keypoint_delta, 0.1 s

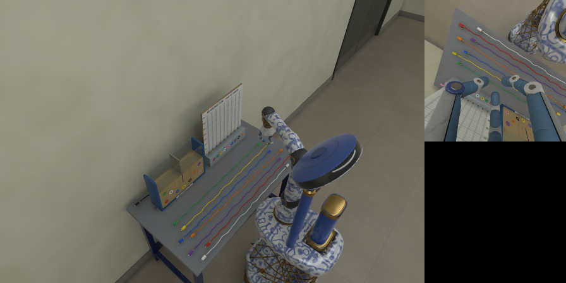R 306 1368 1300, 10 99 10, -65 14 -74, 26, tips 0 -21 147, 18 11 147, -18 11 147. Base. Camera 1768, -2 72 69, 100 3 0

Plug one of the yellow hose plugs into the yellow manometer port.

R499554534510492514517498522t500500500i500500500m500500500 B500500500
